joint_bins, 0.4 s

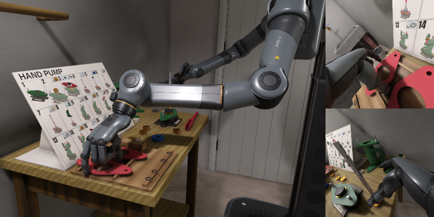R joints 41 48 -70 97 60 -13 61, 567 13 71, -19 75 -64, 97 24 -1, 96, tips 17 -13 122, 29 106 123, 6 107 125, -18 107 121. L joints 1 36 7 82 2 -74 69, 469 617 18, -1 -1 -100, -27 -96 1, 55, tips 16 2 124, 28 -95 125, 6 -44 75, -13 -40 67. Torso joints 652. Base. Camera 98 1086 326, 39 -88 -26, -91 -41 1

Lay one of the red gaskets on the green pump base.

128 128 128 127 128 128 128 255 128 128 128 128 128 128 128 128 128 128 128 128 129 127 127 124 127 131 129 144 128 128 128 128 128 128 128 128 128 128 128 128 128 128 128 128
